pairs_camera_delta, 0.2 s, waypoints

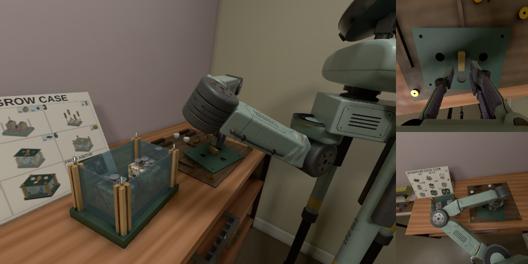R 87 36 816, -18 90 40, 68 -18 71, 33. Base. Camera 395, 11 -93 -34

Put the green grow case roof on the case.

position x=-2 y=+6 z=+3 rotation rx=+0.1 ry=+0.0 rz=-0.1 | base forward=+0 left=+0 turn_left=+0.0
